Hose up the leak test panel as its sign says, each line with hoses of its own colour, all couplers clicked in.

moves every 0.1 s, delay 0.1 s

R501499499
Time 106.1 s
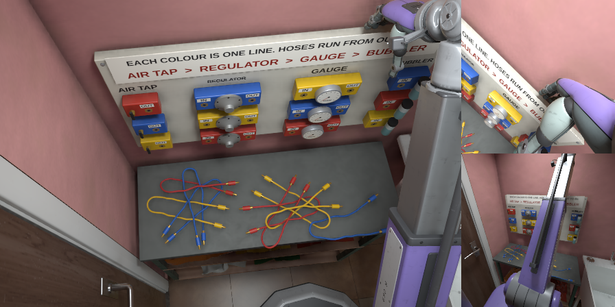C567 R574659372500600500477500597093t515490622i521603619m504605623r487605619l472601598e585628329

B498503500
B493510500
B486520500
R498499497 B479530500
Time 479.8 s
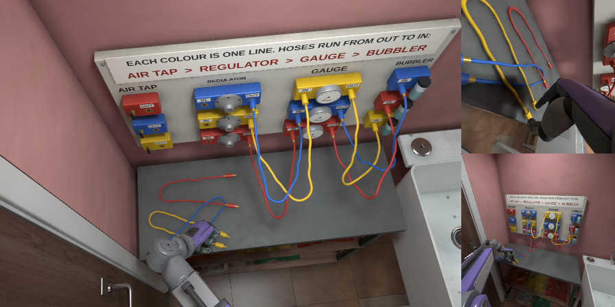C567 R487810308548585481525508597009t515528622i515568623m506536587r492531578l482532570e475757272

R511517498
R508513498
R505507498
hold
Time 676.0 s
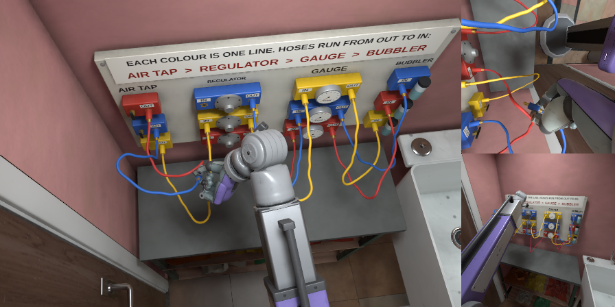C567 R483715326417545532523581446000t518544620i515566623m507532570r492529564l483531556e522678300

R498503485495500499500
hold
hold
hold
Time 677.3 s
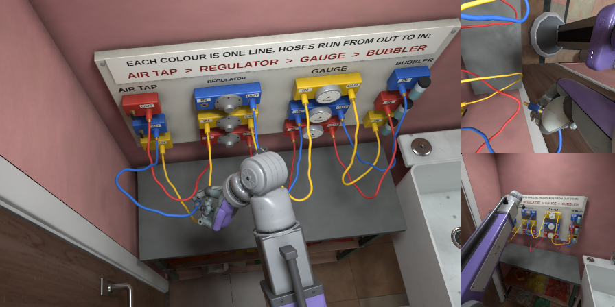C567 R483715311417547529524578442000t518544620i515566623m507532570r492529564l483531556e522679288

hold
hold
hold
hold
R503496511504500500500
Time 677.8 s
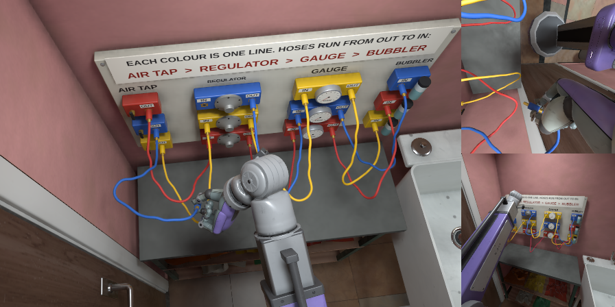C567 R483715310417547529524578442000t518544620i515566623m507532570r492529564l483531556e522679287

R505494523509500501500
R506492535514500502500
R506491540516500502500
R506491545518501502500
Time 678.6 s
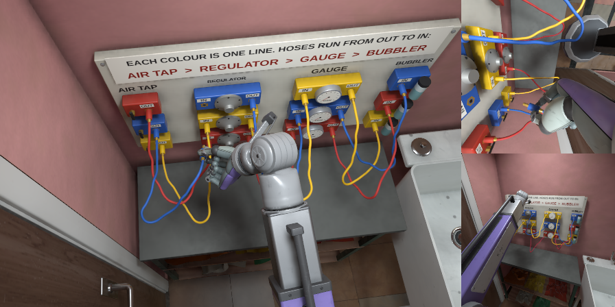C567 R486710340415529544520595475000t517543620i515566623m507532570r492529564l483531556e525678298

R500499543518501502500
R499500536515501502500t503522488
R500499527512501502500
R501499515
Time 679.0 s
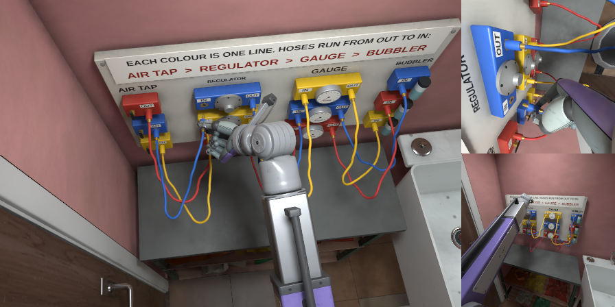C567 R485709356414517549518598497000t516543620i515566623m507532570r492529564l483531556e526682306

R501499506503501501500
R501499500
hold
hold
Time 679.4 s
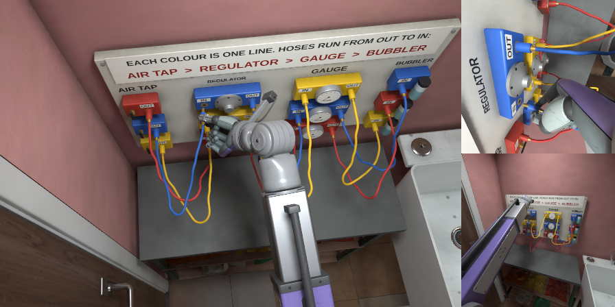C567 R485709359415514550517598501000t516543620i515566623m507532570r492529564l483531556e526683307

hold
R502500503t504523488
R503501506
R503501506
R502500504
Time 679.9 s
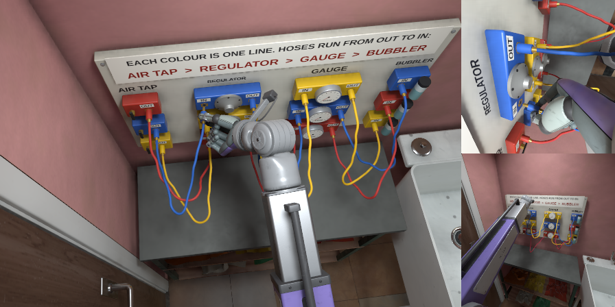C567 R486709360415514550517598501000t517543620i516566623m507532570r492529564l483531556e526684308

R501499503
hold
R501499501
R501499501
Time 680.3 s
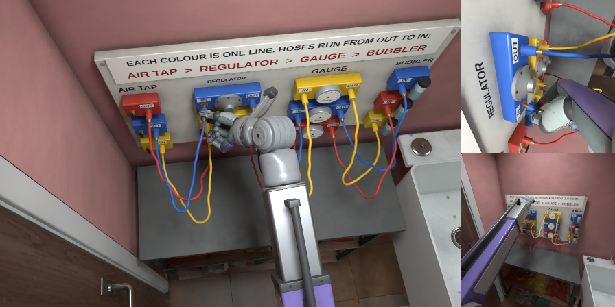C567 R486710362415514550517598501000t517543620i516566623m507532570r492529564l483531556e526684310

R501499501
R501499501t504524487
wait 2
R502499501502506500500t506530481i507465486
R503499503503512500500t506532479i507463485
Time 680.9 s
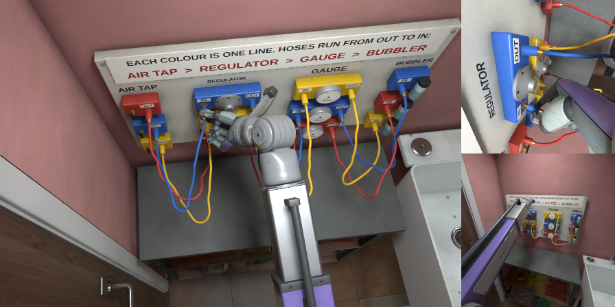C567 R486709362415514550517598501000t517543620i515566623m507532570r492529564l483531556e526684310

R502497505502510500500
R500496508t507532479
R500496511
R500496510
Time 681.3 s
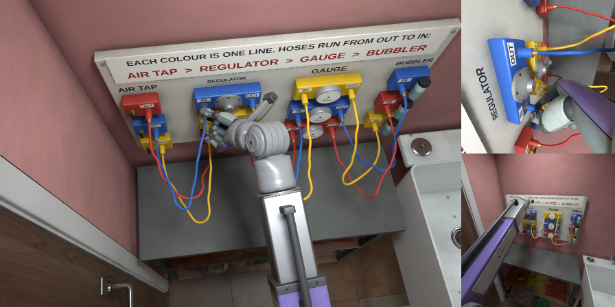C567 R486709364421513559518598501000t517543620i515566623m507532570r492529564l483531556e524684308

R499495511t504530481i507461484
R498495512
R498495512
R499495512
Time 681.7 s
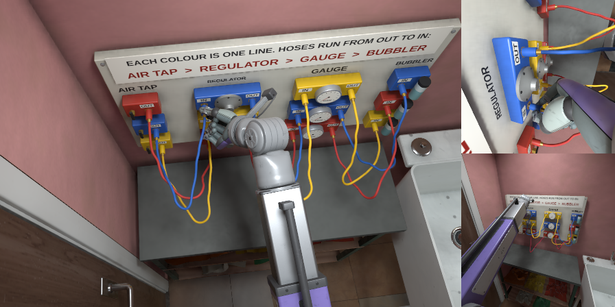C567 R486708365421514559518598500000t514546619i515569623m507533570r492529564l483531556e523683310

hold
R501499511
hold
hold
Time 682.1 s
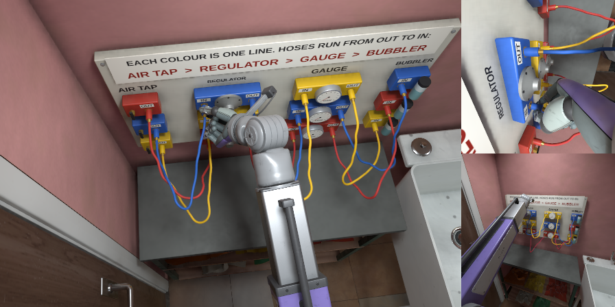C567 R486708366421514559518598500000t512548618i515571623m507533570r492529564l483531556e523683310

hold
hold
R500498504
R501499501
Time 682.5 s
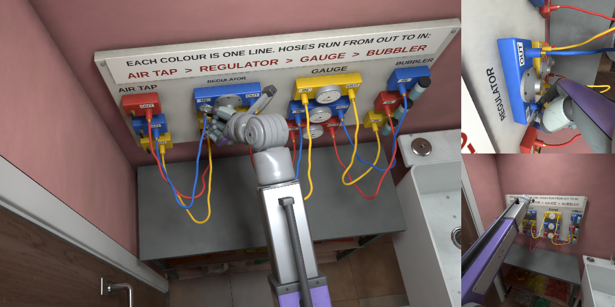C567 R486708367421514559518598501000t512548618i515570623m507533570r492529564l483531556e523683311

R501499499
R502500497
R502499497
hold
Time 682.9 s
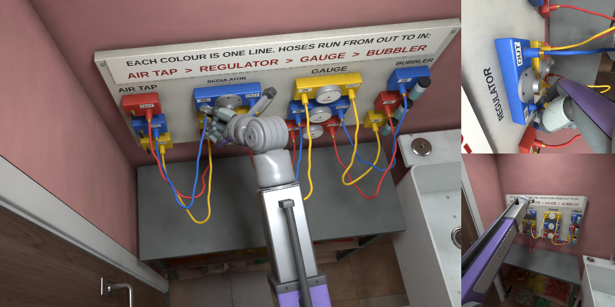C567 R486709366421513560517598501000t514546619i516569623m507533570r492529564l483531556e523683310

hold
R502499499t505524485i506461485m500500501r499500500l500500502
Rt503508495i503476494m500501507r500500504l501499505
R501500499t501488502i500494499m500502512r499501510l500501510
R501501499t501482503i499501500m500503513r500501507l500501508
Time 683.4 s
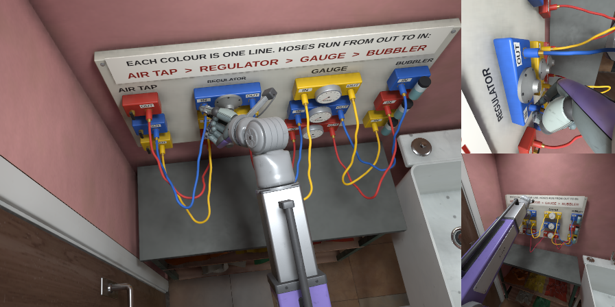C567 R486709366421513560517598502000t514544619i516568623m507533573r492529568l483530559e524684309

R502501499t501481503r500501504l499501505
R502501498t500489501m500501505r500501503l500500502
R504501496t500496500m500501503r500501503l500501502
R505499492r500501503l500501502
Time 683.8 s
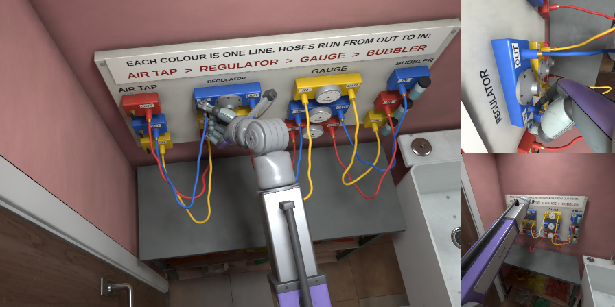C567 R486710366421513560517598502011t515526622i515569623m507536585r492530575l482531566e524684309

R509498486t500501500r500501502l500501504
R512496481
R513489477l500500503
R512482477
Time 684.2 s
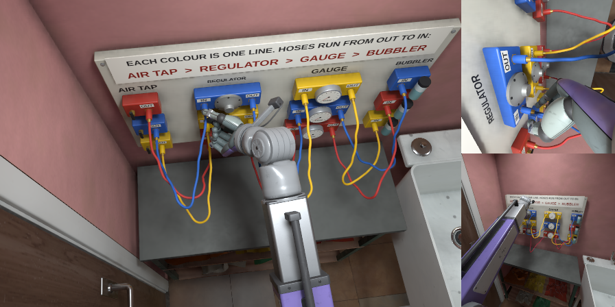C567 R490709360421513560518598502011t515527622i515569623m507536586r492532578l482532570e526685304

R508486485
R504493494
hold
hold
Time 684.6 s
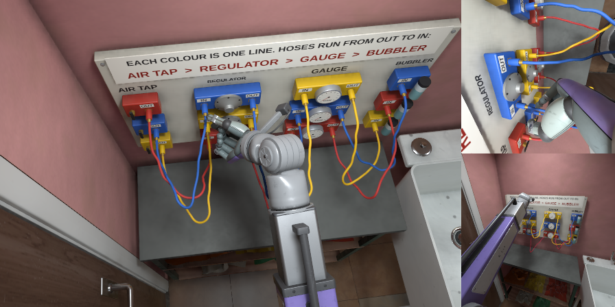C567 R492705355421513560518598502011t515527622i515569623m507536586r492532578l482532571e529681299

R501500499
hold
R502499497t500499500i500501500
R505496488499501500500t500495500i500504500
R508494477497501500500t500493500i500506500
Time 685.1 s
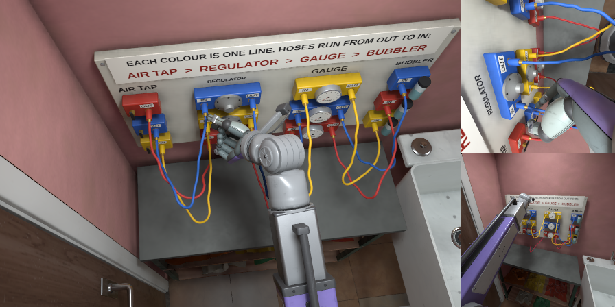C567 R492705355421513560518598502011t515527622i515569623m507536586r492532578l482532571e529681298

R505489464493503500500t500495500
R499485455489505499500
R496482448486508497500
R496483447484509496500
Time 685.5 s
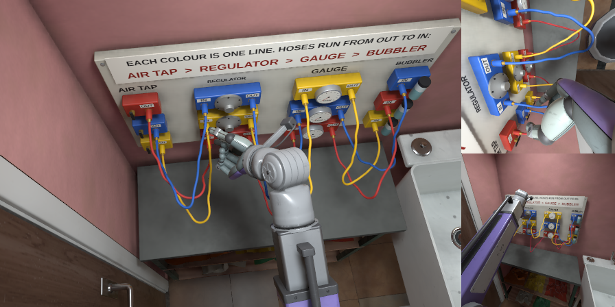C567 R493701342424519562518598492020t515521622i515575623m507536586r492532578l482532571e529676288

R498484449485510496500
R499486454488511496500
R499488462491510496500
R498491472493508497500
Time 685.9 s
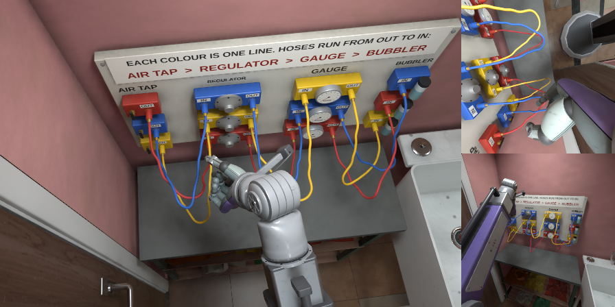C567 R492696322434535567520594471020t515520622i515575623m507536586r492532578l482532571e523666274

R499495486
R500498495
hold
hold
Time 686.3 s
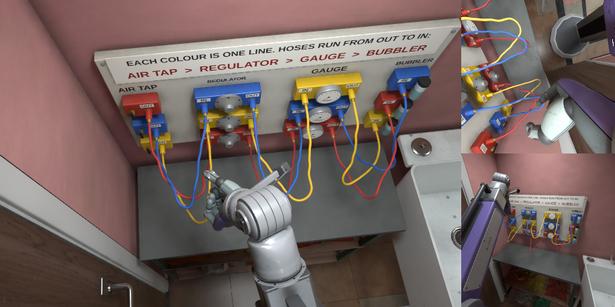C567 R492694314440541569520591464020t515520622i515575623m507536586r492532578l482532571e520663269

hold
hold
hold
hold
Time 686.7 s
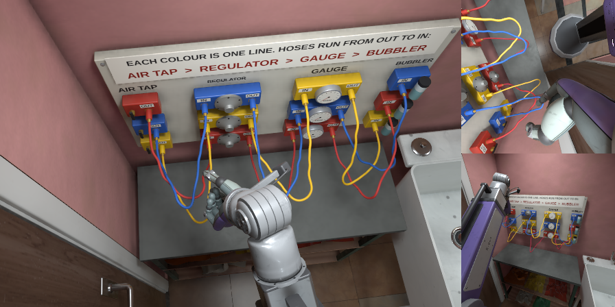C567 R492694314440541569520591464020t515520622i515575623m507536586r492532578l482532571e520663269

hold
hold
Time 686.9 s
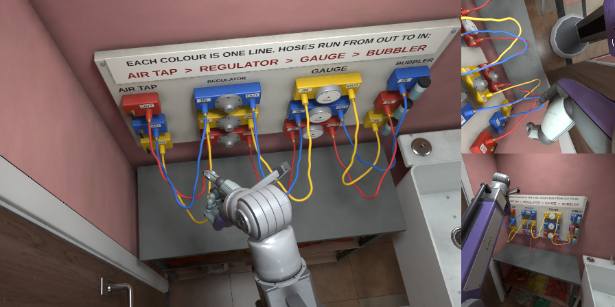C567 R492694314440541569520591464020t515520622i515575623m507536586r492532578l482532571e520663269

hold
hold
hold
hold
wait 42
done
